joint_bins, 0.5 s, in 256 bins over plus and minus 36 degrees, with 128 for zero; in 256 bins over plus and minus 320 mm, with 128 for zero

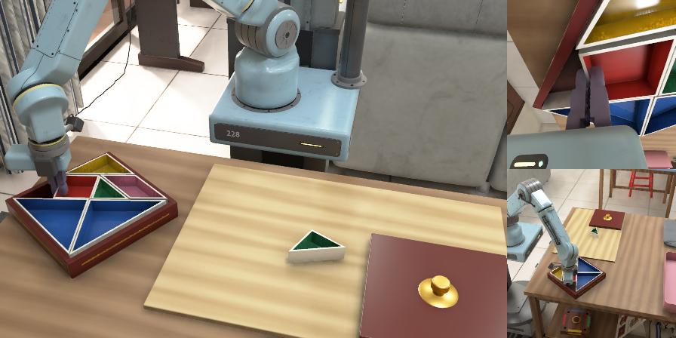R joints 34 44 3 97 -15 45 -54, 521 -289 38, 0 0 -100, -23 97 0, 2. Torso joints 483. Camera 1252 257 718, -78 -19 -60, -24 97 1

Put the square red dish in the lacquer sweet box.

129 128 129 128 128 128 127 56 128
